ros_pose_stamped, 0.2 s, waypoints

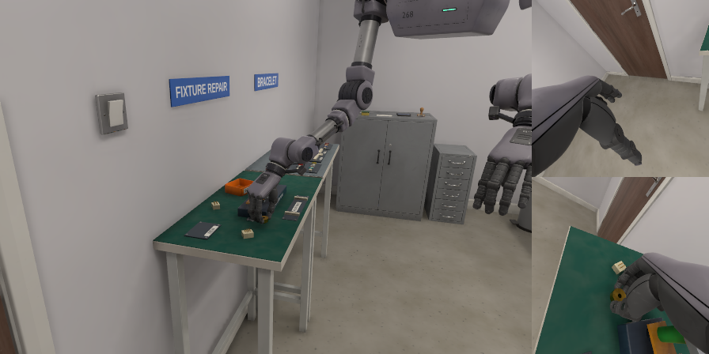R 503 -213 31, -1 0 -100, 100 9 -1, 20, tips 15 29 124, 22 64 125, 5 65 125, -12 42 56, -28 40 50. L 381 348 241, 0 0 -100, -100 0 0, 96, tips 15 12 123, 26 -105 124, 5 -106 125, -16 -106 122, -40 -102 103. Base. Camera 1115 560 476, -59 -75 -30, -78 62 1
right_pose: {position: {x: 0.5033, y: -0.2133, z: 0.0310}, orientation: {x: -0.676, y: -0.737, z: 0.002, w: 0.003}}
right_gripper: {position: 0.0203}
right_thumb: {thumb_x: 0.0149, thumb_y: 0.0294, thumb_z: 0.1241}
right_index: {index_x: 0.0220, index_y: 0.0643, index_z: 0.1251}
right_middle: {middle_x: 0.0050, middle_y: 0.0651, middle_z: 0.1252}
right_ring: {ring_x: -0.0117, ring_y: 0.0424, ring_z: 0.0560}
right_little: {little_x: -0.0277, little_y: 0.0401, little_z: 0.0505}
left_pose: {position: {x: 0.3812, y: 0.3483, z: 0.2405}, orientation: {x: -0.707, y: 0.707, z: 0.001, w: 0.001}}
left_gripper: {position: 0.0960}
left_thumb: {thumb_x: 0.0150, thumb_y: 0.0120, thumb_z: 0.1231}
left_index: {index_x: 0.0259, index_y: -0.1054, index_z: 0.1244}
left_middle: {middle_x: 0.0050, middle_y: -0.1062, middle_z: 0.1253}
left_ring: {ring_x: -0.0161, ring_y: -0.1063, ring_z: 0.1217}
left_little: {little_x: -0.0397, little_y: -0.1020, little_z: 0.1032}
base: {forward: 0.0000, left: 0.0000, turn_left: 0.000}

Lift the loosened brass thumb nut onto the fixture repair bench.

right_pose: {position: {x: 0.5027, y: -0.2145, z: 0.0171}, orientation: {x: -0.677, y: -0.736, z: 0.002, w: 0.002}}
right_gripper: {position: 0.0055}
right_thumb: {thumb_x: 0.0179, thumb_y: 0.0557, thumb_z: 0.1143}
right_index: {index_x: 0.0211, index_y: 0.0509, index_z: 0.1207}
right_middle: {middle_x: 0.0050, middle_y: 0.0522, middle_z: 0.1199}
right_ring: {ring_x: -0.0116, ring_y: 0.0421, ring_z: 0.0563}
right_little: {little_x: -0.0274, little_y: 0.0398, little_z: 0.0507}
left_pose: {position: {x: 0.3812, y: 0.3477, z: 0.2403}, orientation: {x: -0.707, y: 0.707, z: 0.000, w: 0.000}}
base: {forward: 0.0001, left: 0.0000, turn_left: 0.000}
